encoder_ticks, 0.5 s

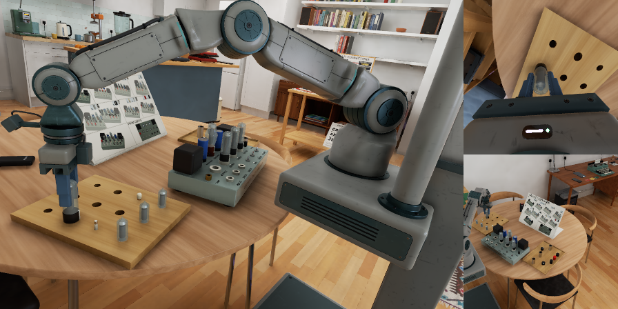R joints -50 65 12 54 -12 62 12, 449 564 804, -1 0 -100, 76 -66 0, 28. Torso joints 484. Base. Camera -99 772 1128, 56 -75 -35, -77 -63 13
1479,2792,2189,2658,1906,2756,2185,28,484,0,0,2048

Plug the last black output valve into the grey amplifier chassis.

1483,2752,2190,2674,1912,2780,2192,0,484,0,0,2048
